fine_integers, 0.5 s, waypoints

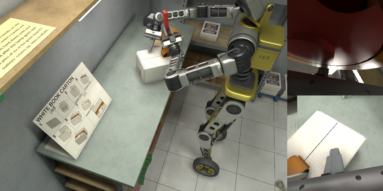R 564 -34 155, 1 66 -75, 100 -1 0, 0. L 472 -44 351, 57 -51 64, 75 64 -16, 22. Base. Camera 130 1109 1082, 26 -61 -75, -92 -39 0
56362,-3377,15527,-18059,-17969,-6883,0,47188,-4358,35063,2348,8786,-8806,2184,0,0,0

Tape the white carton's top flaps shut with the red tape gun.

56524,-3746,14326,-17890,-18130,-6876,9,61909,8266,32136,-2162,10684,-10699,0,13,8,2
